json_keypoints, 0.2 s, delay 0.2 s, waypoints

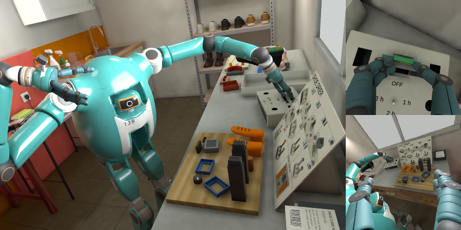R 295 -225 445, 54 76 -37, 68 -65 -34, 126, tips 0 -75 146, 12 74 147, -12 74 147. L 569 573 101, 40 28 -87, 73 -68 12, 38, tips 0 29 145, 12 -29 147, -12 -24 146. Base. Camera 1030 -527 644, -69 57 -44, 70 69 -20
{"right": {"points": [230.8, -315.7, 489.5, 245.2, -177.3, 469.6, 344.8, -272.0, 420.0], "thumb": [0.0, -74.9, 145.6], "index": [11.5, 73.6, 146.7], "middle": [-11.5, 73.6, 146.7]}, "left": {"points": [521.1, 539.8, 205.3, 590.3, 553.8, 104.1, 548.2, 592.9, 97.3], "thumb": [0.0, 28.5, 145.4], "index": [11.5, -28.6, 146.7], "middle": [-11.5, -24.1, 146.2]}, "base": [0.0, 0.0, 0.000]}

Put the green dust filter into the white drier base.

{"right": {"points": [231.8, -315.6, 490.7, 245.5, -177.3, 470.7, 345.5, -271.5, 421.1]}, "left": {"points": [526.1, 544.9, 208.5, 583.6, 557.6, 101.7, 551.9, 587.1, 97.0], "thumb": [0.0, 25.9, 144.7], "index": [11.5, -23.7, 145.7], "middle": [-11.5, -24.0, 146.2]}, "base": [0.1, 0.0, -0.001]}
